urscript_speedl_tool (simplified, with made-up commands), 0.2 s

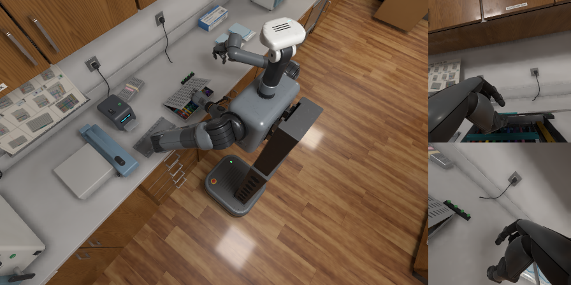R 78 963 1062, 9 99 9, -68 0 74, 30, tips 17 12 124, 26 74 125, 6 44 75, -13 40 66. L -59 984 796, -28 63 72, 79 57 -20, 6, tips 17 -30 123, 25 -63 125, 6 -44 75, -13 -40 67. Base. Camera 1121, 4 90 44, 100 -4 0

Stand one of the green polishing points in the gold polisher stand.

right: speedl(in_tool([0.087, 0.050, 0.025, 0.02, -0.20, 0.16]), a=5)
right: rq_move(207)
right: set_thumb([0.000, 0.022, 0.000])
right: set_index([-0.002, -0.019, 0.001])
right: set_middle([0.000, 0.000, 0.000])
right: set_ring([0.000, 0.000, 0.000])
left: speedl(in_tool([0.000, 0.000, 0.000, 0.00, 0.00, 0.00]), a=5)
left: rq_move(243)
left: set_thumb([0.000, 0.000, 0.000])
left: set_index([0.000, 0.000, 0.000])
left: set_middle([0.000, 0.000, 0.000])
left: set_ring([0.000, 0.000, 0.000])
set_base([0.000, 0.000, 0.00])
